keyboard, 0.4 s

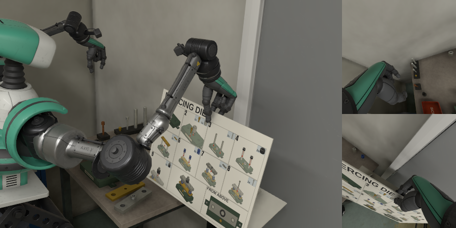R 131 504 1088, -14 98 -12, 78 18 59, 0, tips 15 39 124, 24 50 126, 5 51 124, -10 43 56, -22 42 51. L -273 553 1627, 0 100 0, -53 0 -85, 27, tips 15 -17 124, 15 -74 125, 6 -44 74, -10 -40 66, -22 -39 60. Base. Camera 907, 2 42 91, 100 -4 0

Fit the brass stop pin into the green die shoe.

L> d30 f55 w41 q16 x14 thumb 0 -4 -1 index 0 7 -1 ring 0 0 -1
